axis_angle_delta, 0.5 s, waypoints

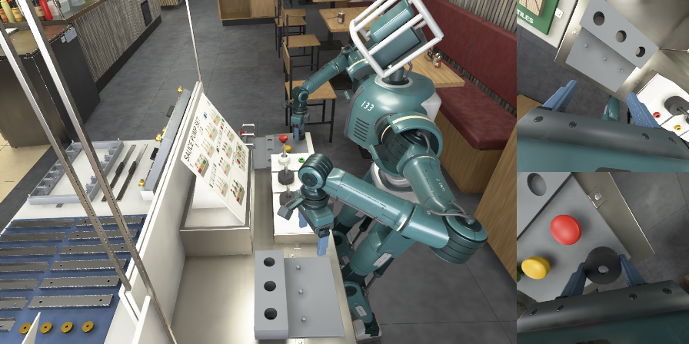R 277 -418 43, 0 0 -100, -42 -91 0, 57. L 323 411 250, 0 1 -100, 35 -94 -1, 90. Base. Camera 418 992 913, 4 -79 -61, -100 0 -6

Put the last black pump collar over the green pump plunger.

right position: 1.0 3.0 6.0; rotation: -0.06 0.05 1.00 5.1; gripper: 4.8
left position: 0.0 0.0 0.1; rotation: 0.57 -0.26 0.78 0.1
base: 0.0 0.0 0.0
